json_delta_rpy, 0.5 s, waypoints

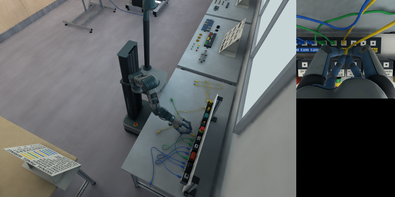R 536 -328 105, 92 -1 -40, 29 70 65, 12, tips 0 -19 157, 21 0 157, 0 12 154, -11 0 154. Base. Camera 506 -1027 1385, -25 54 -81, 91 41 -1

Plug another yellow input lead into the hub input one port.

{"arm": {"position": {"x": 10.1, "y": 103.5, "z": -24.0}, "rotation": {"roll": 0.4, "pitch": 12.1, "yaw": 3.5}, "grip": 0.00, "thumb": {"thumb_x": 0.0, "thumb_y": 4.6, "thumb_z": -1.9}, "index": {"index_x": -7.8, "index_y": 0.0, "index_z": -3.1}, "middle": {"middle_x": 0.0, "middle_y": -1.8, "middle_z": -0.8}, "ring": {"ring_x": 1.1, "ring_y": 0.0, "ring_z": -0.5}}, "base": {"forward": -0.4, "left": 0.0, "turn_left": 0.0}}
